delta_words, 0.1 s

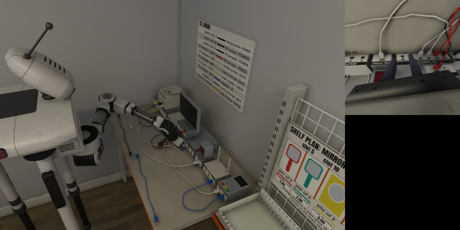R 45 939 1082, 34 90 29, -64 0 77, 33. Base. Camera 1850, 0 55 84, 100 0 0

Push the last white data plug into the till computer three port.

R left 41 up 15 away 42 tipnear 1 ccw 9 open 19 B500500500
